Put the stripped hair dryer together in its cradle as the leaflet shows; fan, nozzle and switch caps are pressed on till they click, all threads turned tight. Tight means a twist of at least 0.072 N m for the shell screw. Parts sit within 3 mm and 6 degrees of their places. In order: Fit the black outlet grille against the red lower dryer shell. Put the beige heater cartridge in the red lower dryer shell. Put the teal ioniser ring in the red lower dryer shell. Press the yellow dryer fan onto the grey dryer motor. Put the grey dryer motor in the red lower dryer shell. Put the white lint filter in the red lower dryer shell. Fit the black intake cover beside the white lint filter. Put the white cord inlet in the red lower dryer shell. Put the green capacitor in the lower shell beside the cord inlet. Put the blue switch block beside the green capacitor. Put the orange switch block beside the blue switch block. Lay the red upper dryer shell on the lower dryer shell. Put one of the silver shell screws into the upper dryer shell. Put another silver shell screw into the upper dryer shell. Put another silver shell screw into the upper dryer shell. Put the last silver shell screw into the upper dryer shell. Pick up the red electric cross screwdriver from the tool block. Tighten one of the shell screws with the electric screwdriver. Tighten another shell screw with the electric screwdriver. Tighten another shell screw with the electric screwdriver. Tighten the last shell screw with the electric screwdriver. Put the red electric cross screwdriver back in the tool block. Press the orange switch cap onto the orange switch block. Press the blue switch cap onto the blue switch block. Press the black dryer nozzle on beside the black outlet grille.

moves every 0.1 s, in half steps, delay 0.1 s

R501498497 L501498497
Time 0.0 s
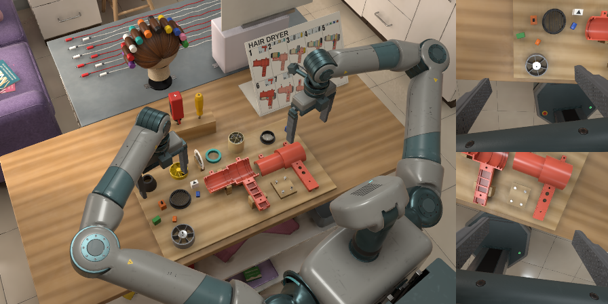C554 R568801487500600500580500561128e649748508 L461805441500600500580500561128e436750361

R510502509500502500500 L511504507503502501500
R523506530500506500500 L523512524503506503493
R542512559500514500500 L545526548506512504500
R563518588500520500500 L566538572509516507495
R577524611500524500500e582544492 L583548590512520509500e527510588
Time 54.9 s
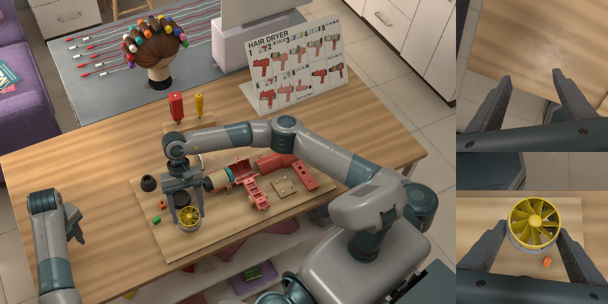C554 R478854442513592463406499465076e553797483 L395836402500600500554500584063e428780324

R541442551530458513500
R541444549529460515500
R539448550529460517500
R538456548528460518500
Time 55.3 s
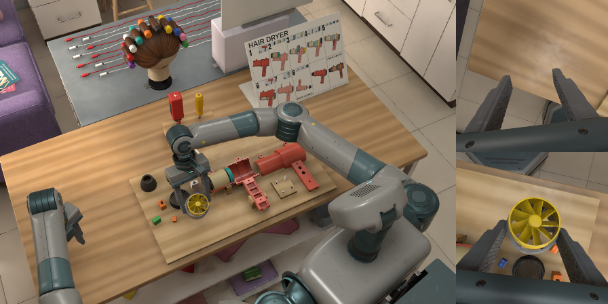C554 R484846449512597481416499446076e557788488 L395836402500600500554500584063e428780324

R536464549526458520500
R536474547524458521500
R536482547523460524500
R536488547523460524500
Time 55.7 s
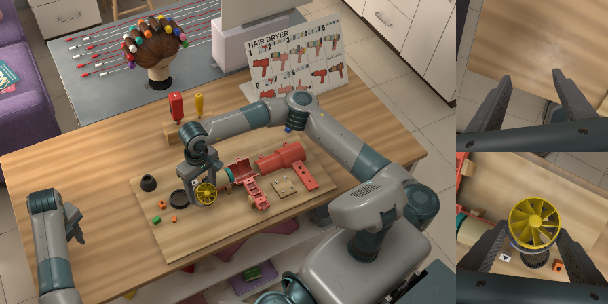C554 R489842457503600496430499428076e564782494 L395836402500600500554500584063e428780324

R533492546521460524500
R533494546519460525500
R532496544518460527500
R532496544516460528500
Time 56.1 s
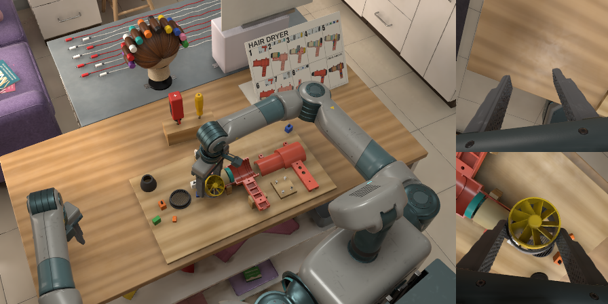C554 R493841464489599506447500415076e575781501 L395836402500600500554500584063e428780324

R532496542515458531500
R531496540513458531500
R531494540511460532500
R530494538509460533500
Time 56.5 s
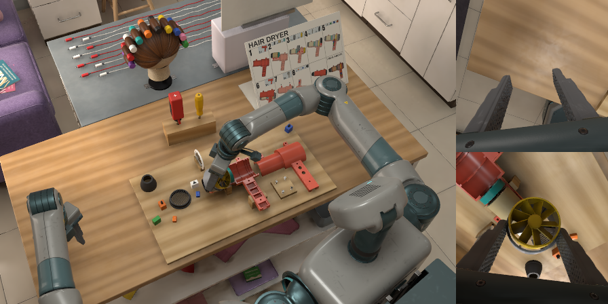C554 R497841470472595510466499406076e589784508 L395836402500600500554500584063e428780324

R532494537509460533500
R532496535508460533500
R532496535506460534500
R532498535503458533500
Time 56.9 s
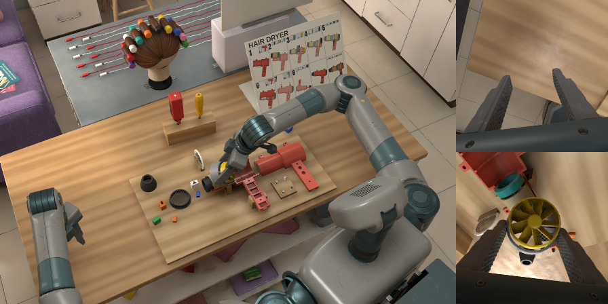C554 R502841476454589506487500401076e606789513 L395836402500600500554500584063e428780324

R534500535501458534500
R533500533499458534500
R535500532497460535500
R535500532496460536500
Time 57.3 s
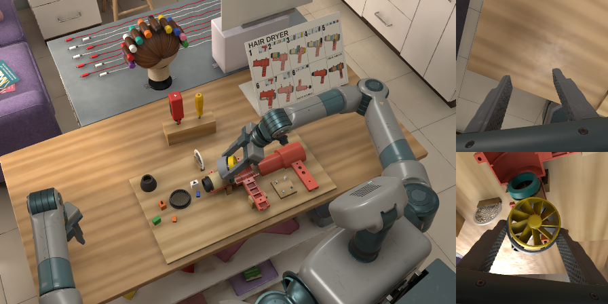C554 R506841481440580494509499400076e626796515 L395836402500600500554500584063e428780324

R537500532493460534500
R537500532493460534500
R536502530490460533500
R533510528490464531500
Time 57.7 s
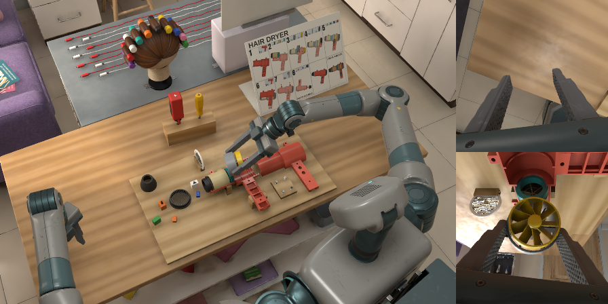C554 R511842486430568477531499405076e642803514 L395836402500600500554500584063e428780324

R530522525491468529500
R523542517495478521500
R514558510
R508564504
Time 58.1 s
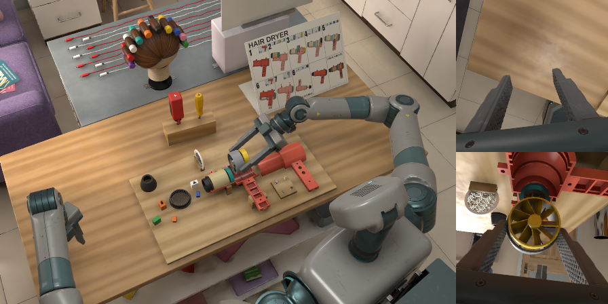C554 R515847489427558464544500410076e650811511 L395836402500600500554500584063e428780324

R502560499
R502542499
hold
hold
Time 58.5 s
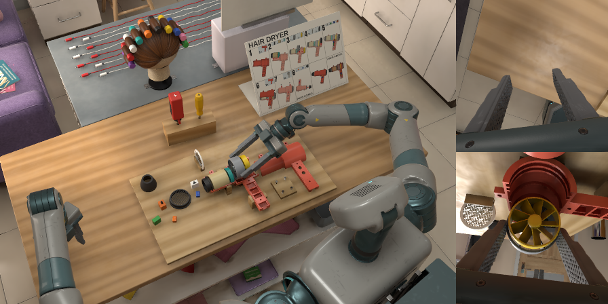C554 R515855489426557464544500410076e650815510 L395836402500600500554500584063e428780324

hold
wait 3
R501508497
R501518497500498500500
R501524497
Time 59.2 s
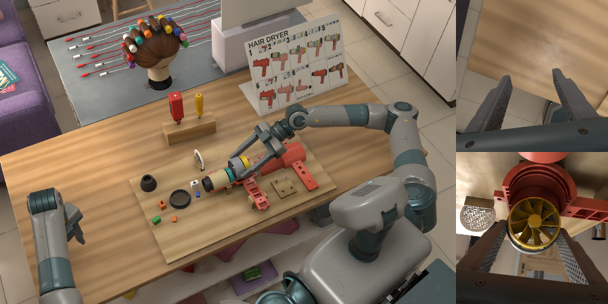C554 R515856489427557464544500410076e650816510 L395836402500600500554500584063e428780324

R502524499
R502516499
hold
hold
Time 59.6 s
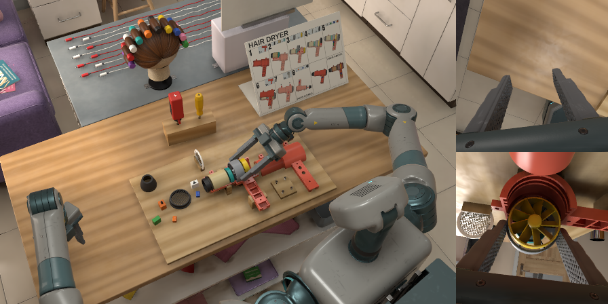C554 R515859489427557463545500411076e649818509 L395836402500600500554500584063e428780324

hold
hold
R502500499500500500513
hold
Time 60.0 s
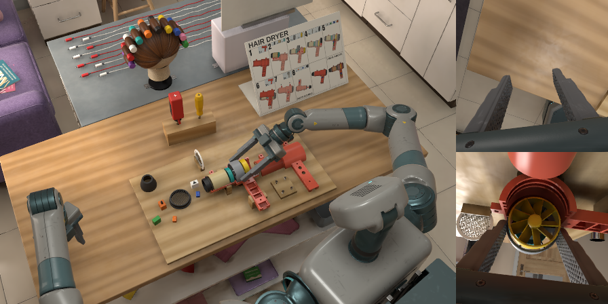C554 R515860489427557463545500411089e649818509 L395836402500600500554500584063e428780324

R502498499
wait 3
R504494499
R510476503e506484504
R517454507500500500497
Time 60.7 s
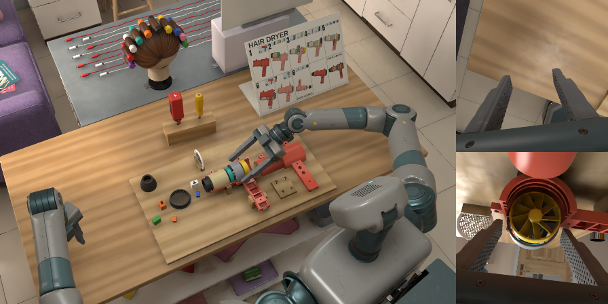C554 R515860489427557463545500411089e650817509 L395836402500600500554500584063e428780324

R523430511502494499500
R522418514502488495500
R509434514507476489496
R496456512511468483491
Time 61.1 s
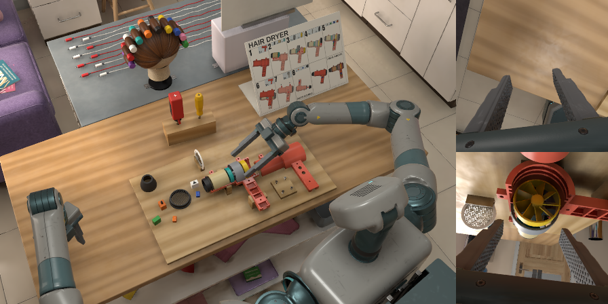C554 R518850491429559461548500412082e650811511 L395836402500600500554500584063e428780324

R482478510514460480500
R477488508516456479496
R475492509518456479500
R475494509519456481495
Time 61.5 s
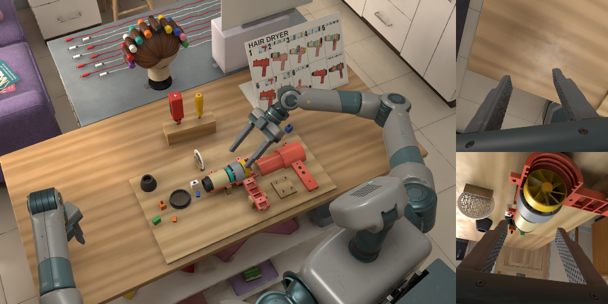C554 R515847493444568453564500423073e636807514 L395836402500600500554500584063e428780324

R476494511521456482500
R477494512521456482495
R477494512524456483500
R475492513524456485495
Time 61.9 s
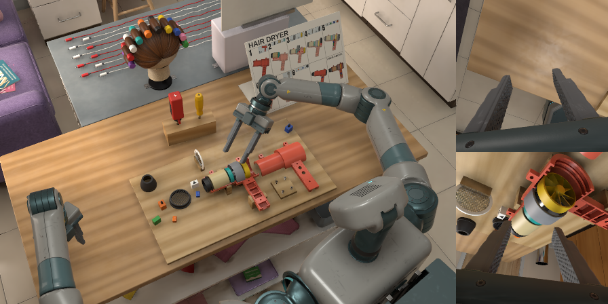C554 R511846494462577449580500440063e619801514 L395836402500600500554500584063e428780324

R476492515525456487500
R476492515527456486496
R476492517528454488500
R474492518528456490495
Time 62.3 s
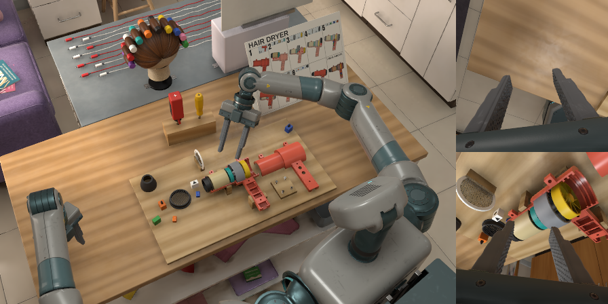C554 R507845497480586453592500461054e603795512 L395836402500600500554500584063e428780324

R473494520527456493500
R473492520528456494495
R473492520528456496500
R471490521529456498495
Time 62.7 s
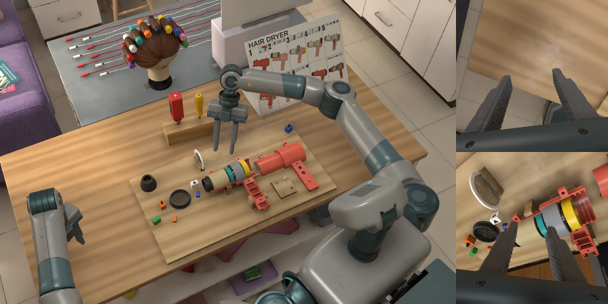C554 R503844500493592462599500483044e590789508 L395836402500600500554500584063e428780324

R469490520529456498500
R469490521530456500496
R468492522529454503500
R468490522529454505495
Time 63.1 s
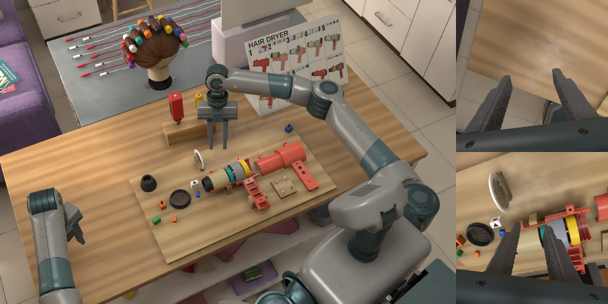C554 R498843503501597476600500507035e580784504 L395836402500600500554500584063e428780324

R467490520527456505500
R467490520528456507496
R467498520526458508500
R469508520524460508500
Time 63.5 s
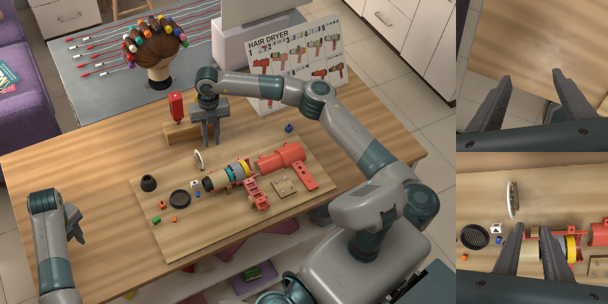C554 R492842506503599490595500530026e575781501 L395836402500600500554500584063e428780324

R477524512517472507500
R488534508510482505500
R497530503
R501520502
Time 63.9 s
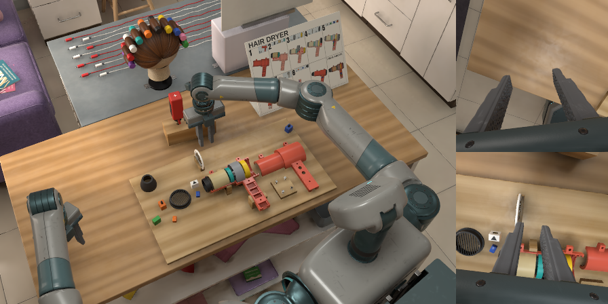C554 R488846508500600499590500544026e573782500 L395836402500600500554500584063e428780324

hold
hold
hold
hold
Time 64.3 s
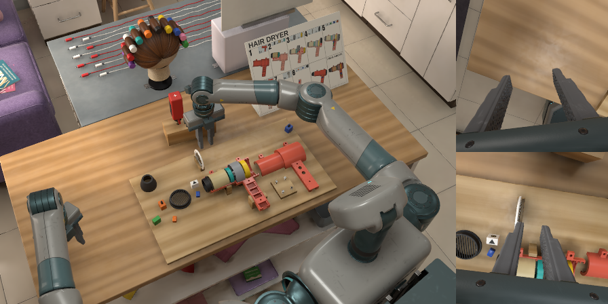C554 R488848508500600500589500545026e573783500 L395836402500600500554500584063e428780324

R492508494
R481518488
R468534482
R465544479 L502498499
R472546482
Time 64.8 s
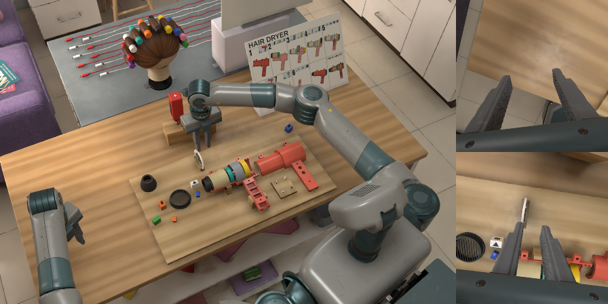C554 R484852507500600499589500545026e569785497 L395836402500600500554500584063e428780324

R483540489
R494526496
hold
hold
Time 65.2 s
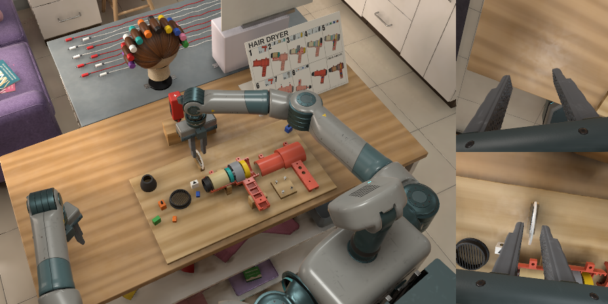C554 R482857505500600499589500545026e567788496 L395836402500600500554500584063e428780324

hold
R502500499501500502474
hold
hold
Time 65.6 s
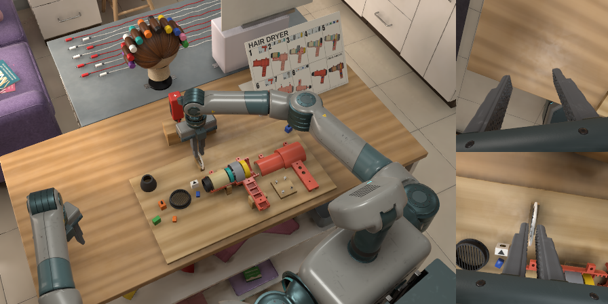C554 R482857505500600500589500545003e567788496 L395836402500600500554500584063e428780324

hold
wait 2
R504474499
R506448498
R512408498
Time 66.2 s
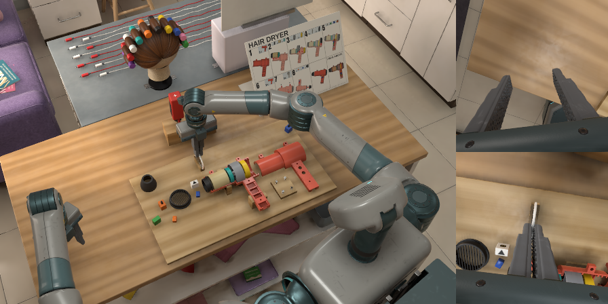C554 R481856505499600500589501545003e567787496 L395836402500600500554500584063e428780324

R524380496
R538362493
R555360487
R578374481499500498500
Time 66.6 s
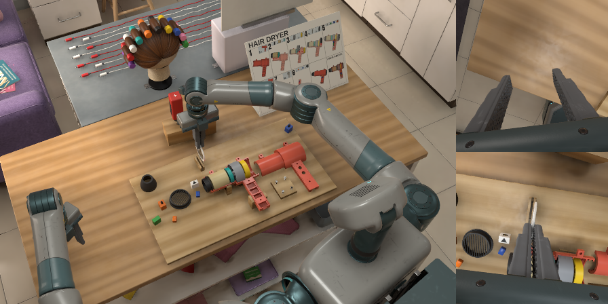C554 R485839505499600500589501545003e572777498 L395836402500600500554500584063e428780324

R604394476e584440540
R626424472
R644452468
R651482466
